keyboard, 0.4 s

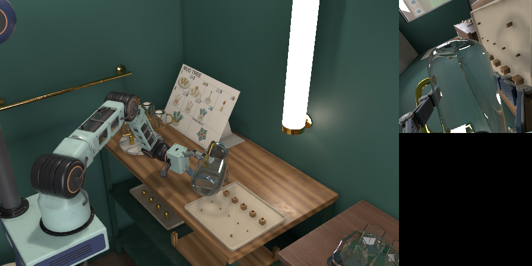R 28 961 1351, 83 5 -56, 6 98 17, 114. Base. Camera 1894, -1 51 86, 100 2 0

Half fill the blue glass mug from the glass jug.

> f14 s3 i11 l3 x14
